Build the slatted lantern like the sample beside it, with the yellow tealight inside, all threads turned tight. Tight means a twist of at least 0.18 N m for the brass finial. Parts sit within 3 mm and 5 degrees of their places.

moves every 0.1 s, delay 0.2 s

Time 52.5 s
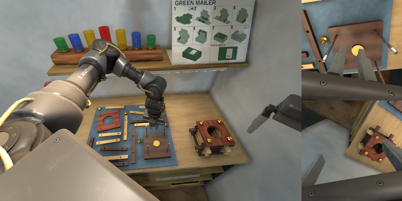C546 R581573285500600500427500568110e609476233 L506654347500600500595500469022e456552363 E532546

L493500521500519500500
L493500521500519500500
L493501520500519500500
L494504519501519500500e498496501
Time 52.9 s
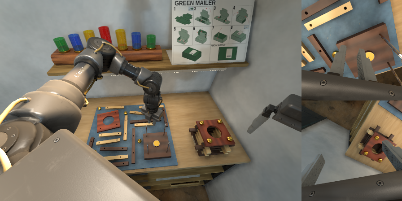C546 R581573285500600500427500568110e609476233 L503654356500600500583500444022e452551364 E532546

L495507516501519500500
L496509514500519500500
L496512512500519500500e498510500
L496516511500519500500e495515499
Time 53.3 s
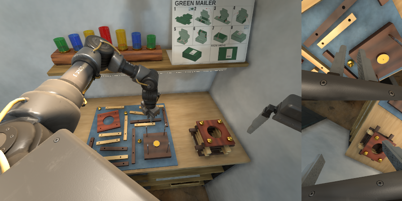C546 R581573285500600500427500568110e609476233 L500656364500600500565500424022e451550364 E532546

L496519509500519500500
L497520507500519499500
L498521506500519500500e501515498
L498521506500518500500e500518498
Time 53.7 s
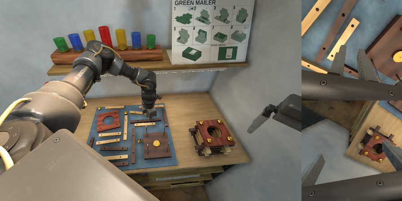C546 R581573285500600500427500568110e609476233 L498662369500600500541500409022e450555364 E532546

L499519506501517500500e501515498
L499516505501514500500e504510499
L499509503500509500500
hold
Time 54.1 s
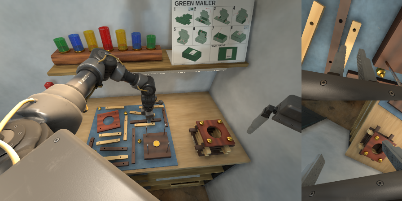C546 R581573285500600500427500568110e609476233 L497671372500600500516500401022e451562363 E532546

hold
hold
hold
L497504499
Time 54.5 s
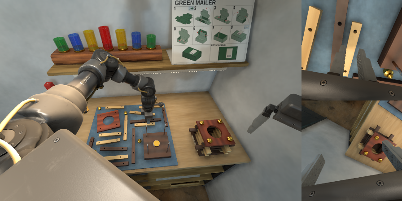C546 R581573285500600500427500568110e609476233 L497673372500600500508500400022e452562363 E532546

L493509499
L488516499
L486520498e485519496
L490514498
hold
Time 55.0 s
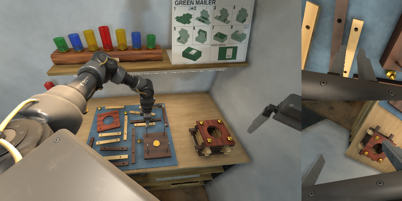C546 R581573285500600500427500568110e609476233 L495676372500600500508500400022e451565363 E532546

hold
hold
hold
hold
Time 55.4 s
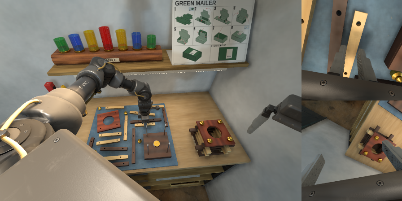C546 R581573285500600500427500568110e610476233 L492680372500600500508500400022e448569362 E532546

L499501500
L499502500
L500503500
L501503500
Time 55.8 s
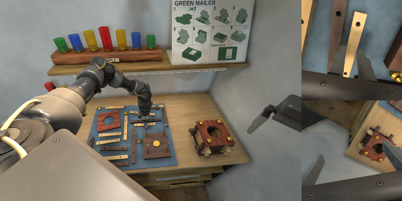C546 R581573285500600500427500568110e609476233 L492680372500600500508500400022e448569362 E532546

L501503500
L500503500
hold
hold
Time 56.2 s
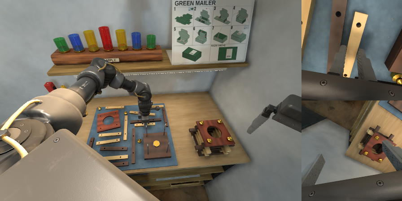C546 R581573285500600500427500568110e609476233 L492682372500600500508500400022e449570362 E532546

hold
L500500499
hold
hold
L500500500
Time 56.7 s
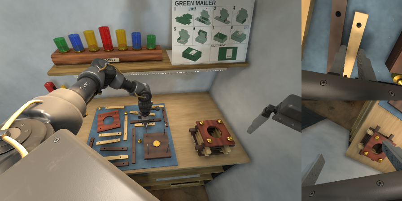C546 R581573285500600500427500568110e609476233 L492682372500600500508500400022e449571362 E532546

L500502500
L500506500
L500507500500500500489
hold
hold
